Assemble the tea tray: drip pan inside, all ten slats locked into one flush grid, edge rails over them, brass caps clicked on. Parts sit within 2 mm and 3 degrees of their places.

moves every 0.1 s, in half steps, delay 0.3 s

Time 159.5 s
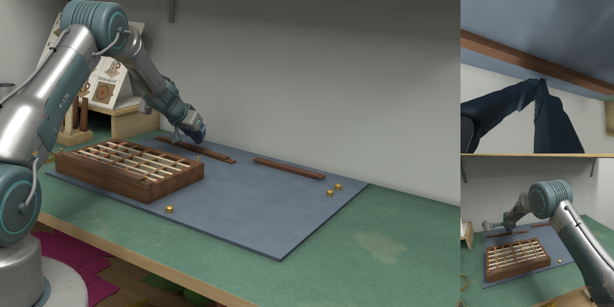C519 R487620625542566562417500556000e434528507

R501472496502504506500
R498466494505516517500
R496472493506528529526
R493478491509538539500
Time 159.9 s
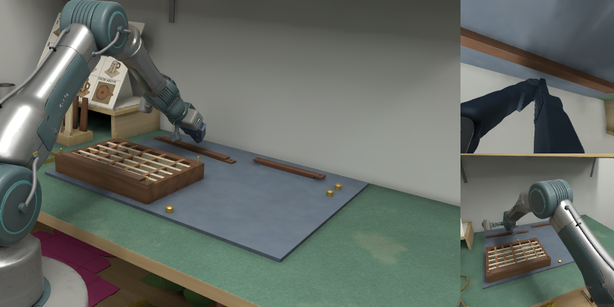C519 R487619625542567562417499556000e434527507

R491484492509546545500
R491490492509550545500
R491494492509550545500
R493498491508552543500
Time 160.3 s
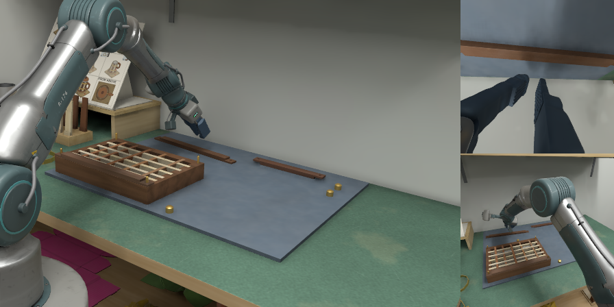C519 R486614624539573556435479573026e434525506

R495498491507554540500
R493500491507554538500
R493500491505554538500
R493500491504556536500
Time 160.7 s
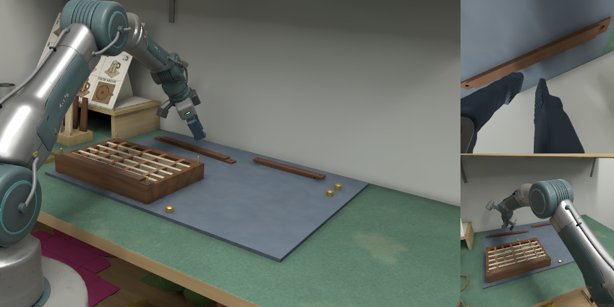C519 R485613623533582547477459588026e435527507

R494502493503556532500
R494502493502552529500
R495506491500546523500
R498510492501534516500
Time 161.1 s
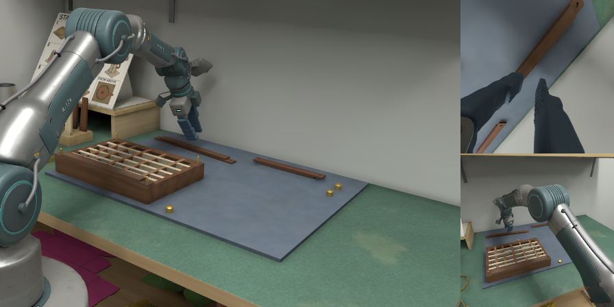C519 R483614622528589537525456586026e436532510

R496512495501520510500
R499508496501510504500
hold
hold
